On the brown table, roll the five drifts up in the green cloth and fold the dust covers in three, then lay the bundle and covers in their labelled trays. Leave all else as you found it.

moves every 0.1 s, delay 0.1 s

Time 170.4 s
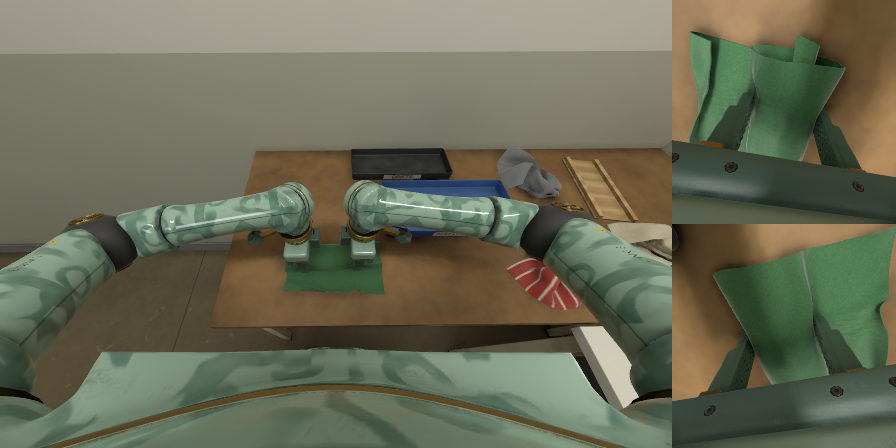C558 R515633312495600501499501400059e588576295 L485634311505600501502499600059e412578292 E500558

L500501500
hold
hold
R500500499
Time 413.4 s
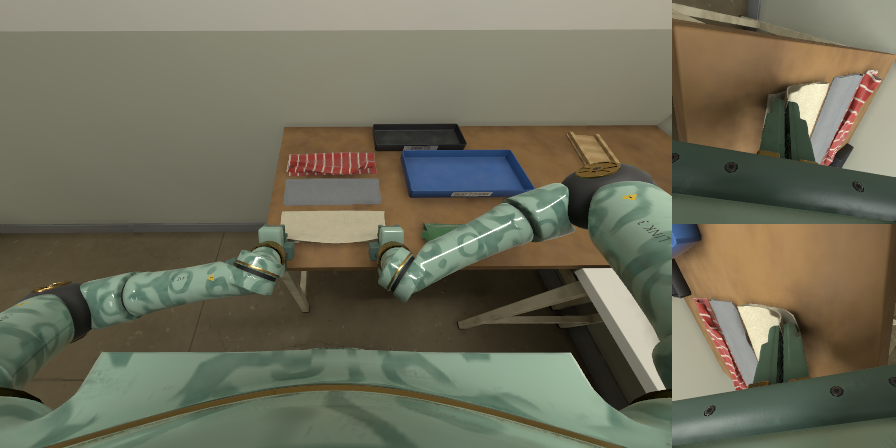C558 R533631324501570572500572430002e594561301 L469632325500570571500429570002e398590268 E500558

hold
hold
R501499499 L500499499
R501499498500500500506 L500499498500500500510
R500498498 L500499498500500500507
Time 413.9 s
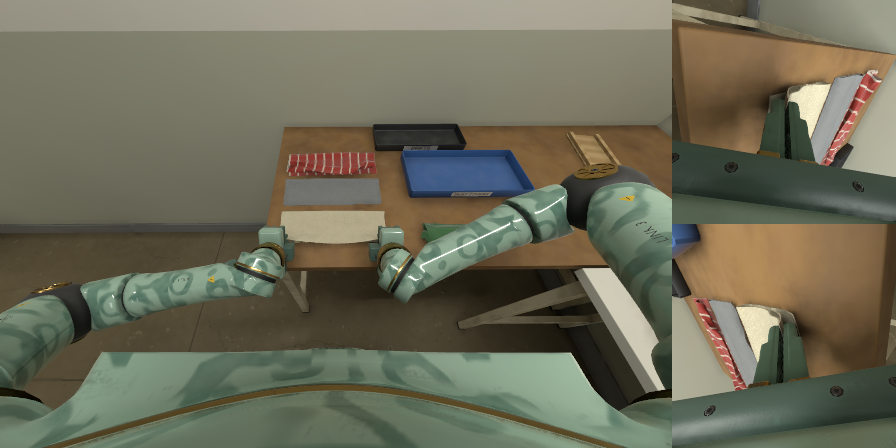C558 R533632324501570572500572430002e595561301 L469632325500570572500428570002e398590268 E500558

R500498497500499500507 L500498497500500500506
R500497494 L500497494
R500495491500500501500 L500496491500500500504
R500494487499500501500 L501494488499500500500
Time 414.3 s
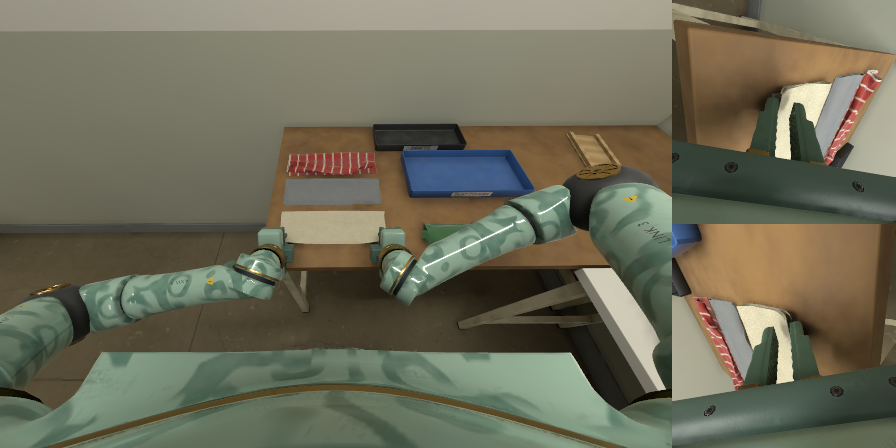C558 R533631323500570572500572430014e595561300 L469631323500570572500428570013e398590267 E500558

R500494485498500500500 L500493486498500500500
R499492487497500500500 L500492486497500500500
R498490489495500500506 L498490489495500500506
R497486494490500500500e500483506 L497486493490500500500
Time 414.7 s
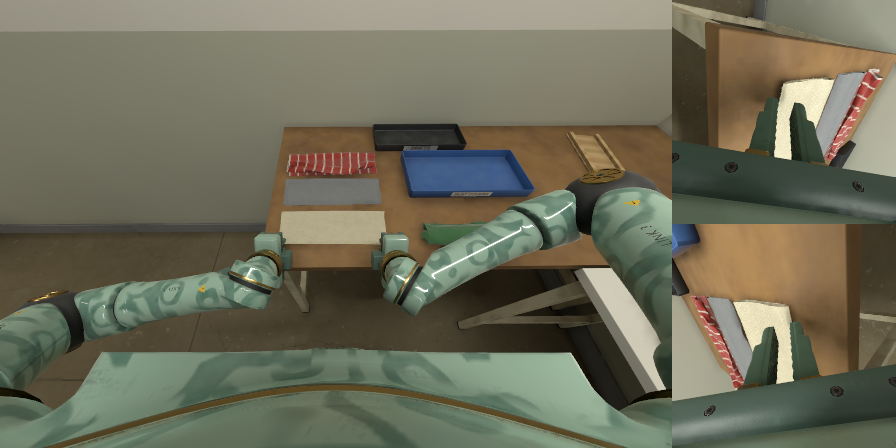C558 R533628317500572570500570428014e597562299 L469628318500572570500430572014e397591265 E500558

R495483498487501499508 L496483497486500500503
R494481500485501499500 L495482499485500500500
R494481500485500500503 L495481499485500500504
R494482500485500500500 L495481500485500500500
